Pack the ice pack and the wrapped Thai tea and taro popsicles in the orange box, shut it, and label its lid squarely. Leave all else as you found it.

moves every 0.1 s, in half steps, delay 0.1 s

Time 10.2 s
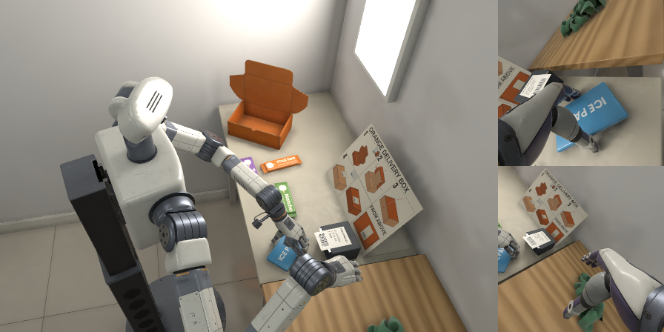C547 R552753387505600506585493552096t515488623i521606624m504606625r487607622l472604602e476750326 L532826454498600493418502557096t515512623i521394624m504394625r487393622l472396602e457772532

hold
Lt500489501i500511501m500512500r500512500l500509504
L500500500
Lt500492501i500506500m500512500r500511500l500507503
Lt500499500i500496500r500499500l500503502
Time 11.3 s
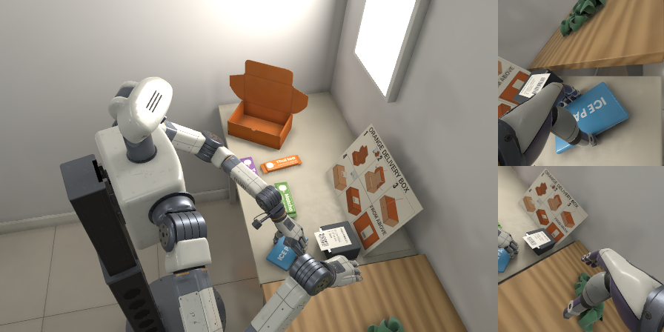C547 R552753387505600506585493552096t515488623i521606624m504606625r487607622l472604602e476750326 L531826454498600494418502557084t516503624i521404625m504403625r487403622l473407608e457772533

L500490503500498500500
L498474510499496499500
L495460521497492494500
L486458549496480490500
L477466578493468487500
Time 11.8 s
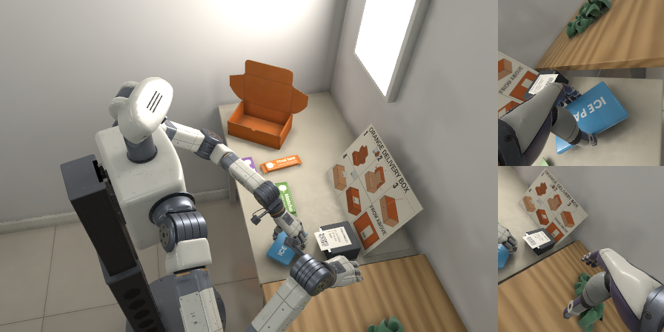C547 R552753386504600506585493552096t515488623i521606624m504606625r487607622l472604602e476750326 L530819459503600492414506551084t516503625i521403625m504403625r487403622l473407608e453773538

L474480604492458486500t499468499i500517501r501504500
L472490614492452486500e401524552
L473494615495448488500e405522539
L479492610499446490500e420518523
L485490610502446496500e439512513
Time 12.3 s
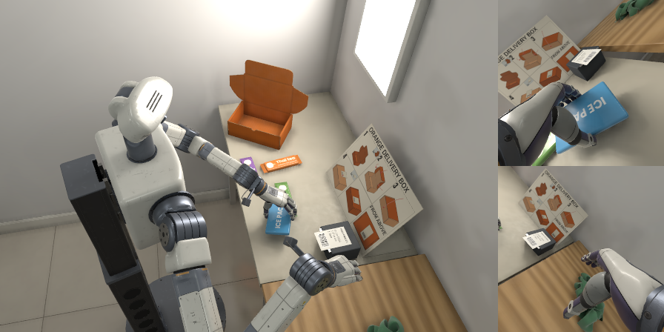C547 R552753387505600506585493552096t515488623i521606624m504606625r487607622l472604602e476750326 L524816489519598491402519507084t515503624i521404625m504403625r488403622l473407608e429779550

L488484610503446500500e456506511
L489480617504446502500e467498514
L489476620503448503500e477492519
L490472621501452507500e484484523
L489470620500456508500e488480525
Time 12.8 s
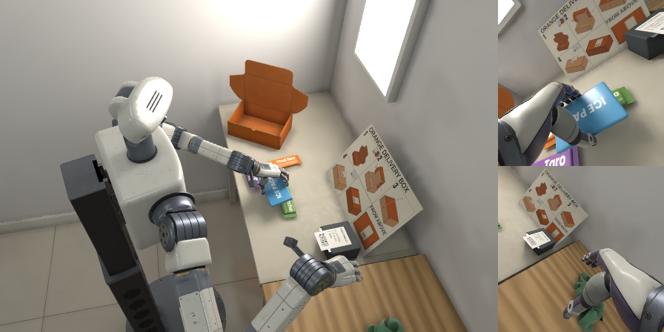C547 R552753387505600506585493552096t515488623i521606624m504606625r487607622l472604602e476750326 L521810521519598502409518461084t515503624i521404625m504403625r488403621l473407608e420778555

L489470623498460507500e489476529
L487472624498462507500e488474531
L487472627498466507500e488470531
L486474623497468506500e489470529
L484478624497470506500e488470528
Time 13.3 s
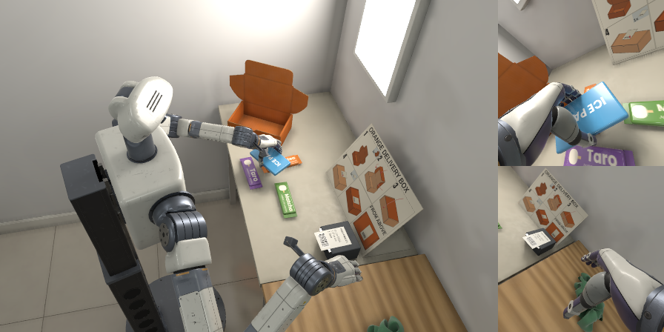C547 R552753387505600506585493552096t515488623i521606624m504606625r487607622l472604602e476750326 L518803555511599505427511433084t515503624i521404625m504403625r488403621l473407608e416770563

L486478625496472504500e488470528
L484478627496474504500e489470527
L483478625496474501500e492470524
L481478624496476501500
L480482622496478501500
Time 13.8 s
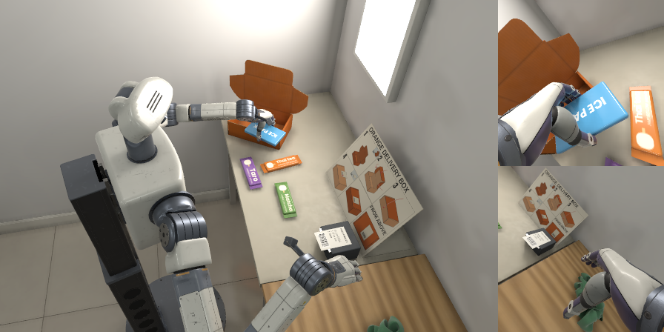C547 R552753387505600506585493552096t515488623i521606624m504606625r487607622l472604602e476750326 L513798588507600502445506416084t515502624i521403625m504403625r488403621l473407608e413762570

L480486620497478500500
L483494611497480500500
L486506587497484500500t499469499r500506501
L491516558500490500500
L495512530
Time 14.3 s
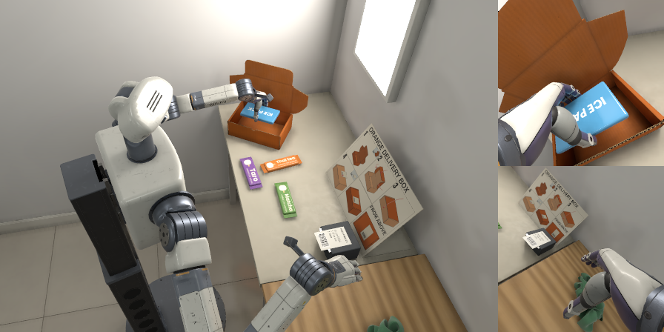C547 R552753387505600506585493552096t515488623i521606624m504606625r487607622l472604602e476750326 L509798614507600500459502409084t515503624i521404625m504403625r487403622l473407608e415759572

hold
hold
hold
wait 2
L501500499
hold
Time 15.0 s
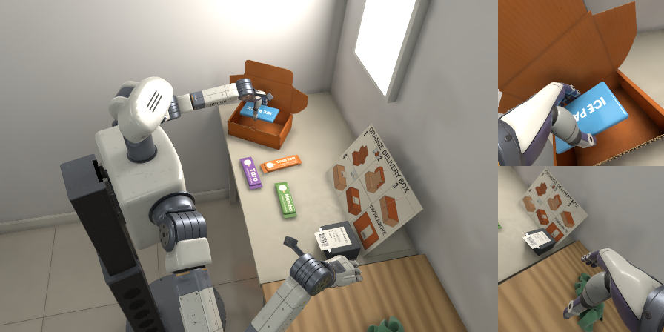C547 R552753387505600506585493552096t515488623i521606624m504606625r487607622l472604602e476750326 L509799616507600500460503409084t515503624i521404625m504403625r487403622l473407608e415759572

L501498499
hold
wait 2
L504520496500500503500
L509542495501500507500
L507556496e515512489
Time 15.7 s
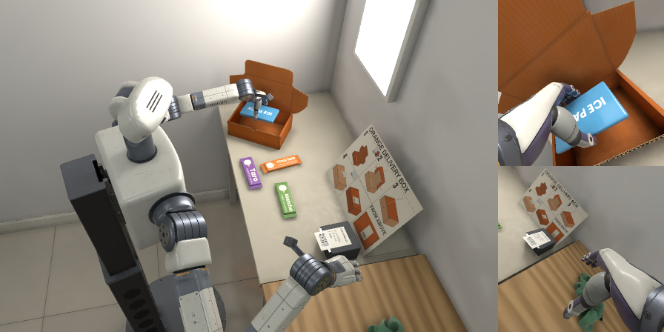C547 R552753387505600506585493552096t515488623i521606624m504606625r487607622l472604602e476750326 L510802615505600500460502409084t515503624i521404625m504403625r487403622l473407608e417760571

L504558499e507512490
L500562500e505518487
L499560499e506520486
L500552500e505516487
L500542500e505512490
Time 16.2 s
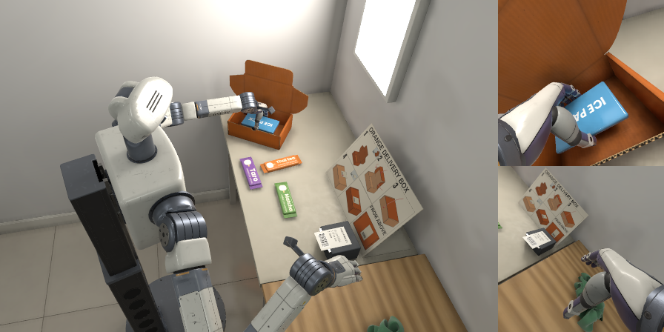C547 R552753387505600506585493552096t515488623i521606624m504606625r487607622l472604602e476750326 L511819615504600501459502409084t515503624i521404625m504403625r487403622l473407608e419764568

L499534499
L499526499
L500514500
L500504500
Lt500469500i500518501m501509500r500504500
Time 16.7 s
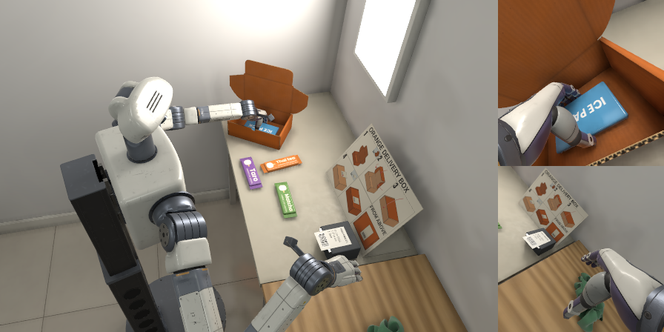C547 R552753387505600506585493552096t515488623i521606624m504606625r487607622l472604602e476750326 L511825615504600501459502409084t515503624i521404625m504403625r487403622l473407608e420766566

hold
L500500500t500477501i500513501m501507500r500503500
L500498500t500492501i500504501m500502500r500501500
L500494500t500501500i500499500m499499500r500499500l500499500
L500484500t500503500i500497500m499497500r500497500l500497499
L501472499t500504500i500495500m500495500r500495500l500495498
L503452497501500499500t500504500i500495500m500494500r500494500l500492496
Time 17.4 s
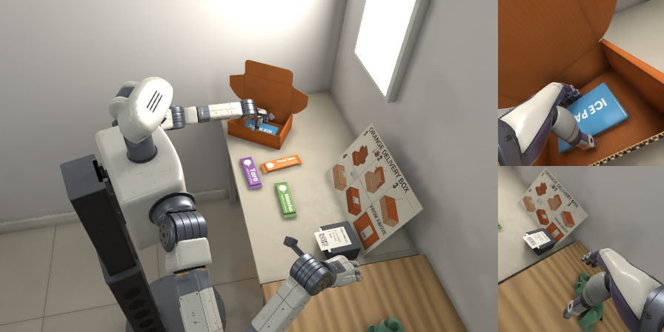C547 R552753387505600506585493552096t515488623i521606624m504606625r487607622l472604602e476750326 L511822615504600501460502409092t515507624i521400625m504400625r487400622l473405607e419765567

L506432495504498499500m500497500r500497500l499493496
L515408489509494495500
L525394480510490490500
L540404458516486485500e520492501
L555424435519480482500e539506486
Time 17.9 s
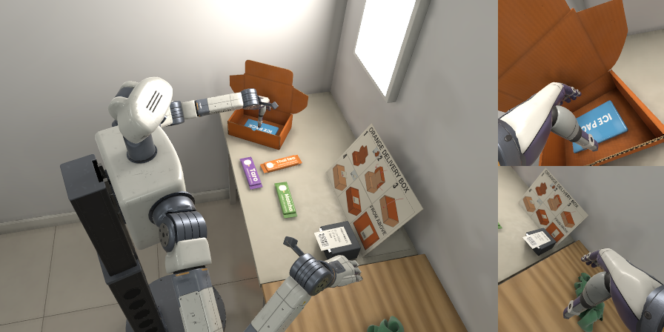C547 R552753387505600506585493552096t515488623i521606624m504606625r487607622l472604602e476750326 L518797608513598513469516406096t515510624i521397625m504397625r487397622l473401605e420762569

L557476411516476485500e556526464
L556518393510472490500e568540444
L555530386503468494500e583536434
L558518386497466497500e596522427
L561516389490464498500
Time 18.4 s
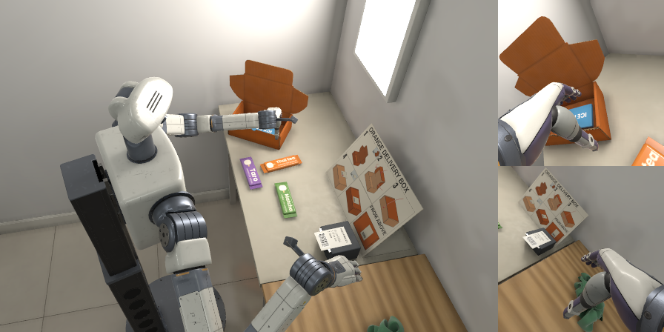C547 R552753387504600506585493552096t515488623i521606624m504606625r487607622l472604602e476750326 L531798583515596521495522403096t515510624i521397625m504397625r487397622l473401605e440770554

L556524399483464499500
L520534416477462505500
L482544437474462510500
L466552463478470512500
L472550482487482509500
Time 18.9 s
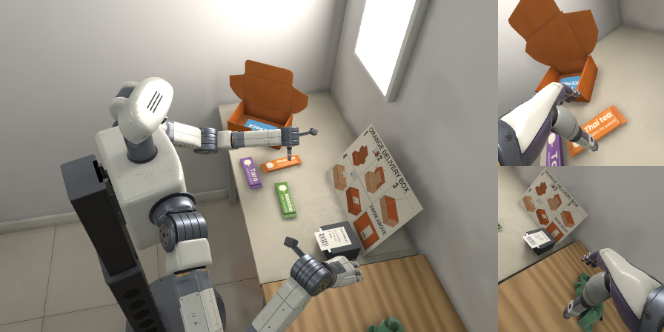C547 R552753386504600506585493552096t515488623i521606624m504606625r487607622l472604602e476750326 L534808562505600507527505404096t515510624i521397625m504397625r487397622l473401605e455772537

L486532494494492505500
L497512497
hold
L500500500
hold
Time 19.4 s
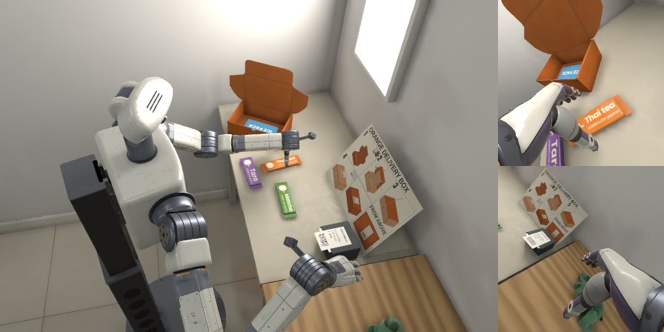C547 R552753387505600506585493552096t515488623i521606624m504606625r487607622l472604602e476750326 L532813561503600504530503405096t515510624i521397625m504397625r487397622l473401605e455773536

hold
hold
L500500503
hold
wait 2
L506520500t500486500i500511500m500512500r500512500l500511504
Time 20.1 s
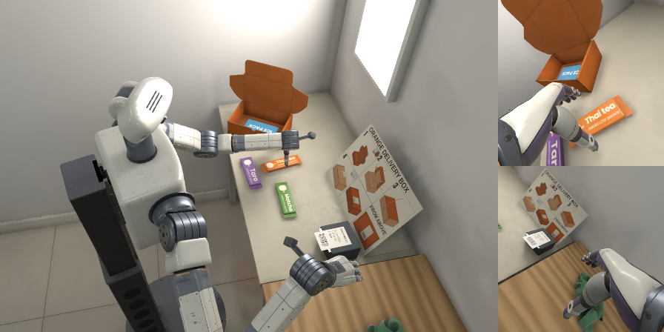C547 R552753387505600506585493552096t515488623i521606624m504606625r487607622l472604602e476750326 L532813562503600504530503405096t515510624i521397625m504397625r487397622l473401605e455773536

L511542500500502500500t500486501l500512504
L511548500t500489500i500510499m500512500r500512500l500512503
L507542502t500489500i500510500m500512500r500512500l499509500
L503536500t500489500i500513500m500512500r500512500
L500534500t500489500i500513500m500512500r500512500
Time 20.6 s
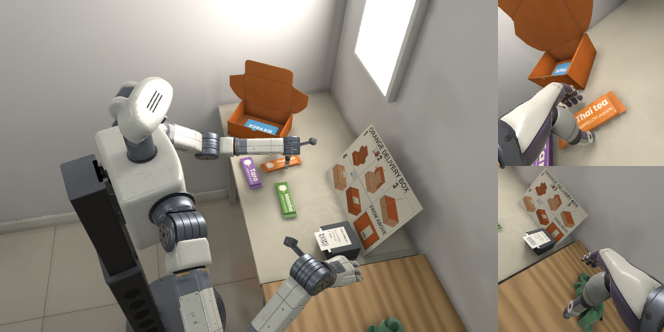C547 R552753387505600506585493552096t515488623i521606624m504606625r487607622l472604602e476750326 L534823562502600504530503405062t515492625i521414625m504415625r487415622l473421611e457773533

L500522500t500503500i500511500m500511500r500506500l500499499
Lt500497500i500501500m500501500r500504500l500500499
Lt501486498i500503499
Lt502475496i500505499m500499499r500503499l500501500
L499504499500500500500i499507499m500502499
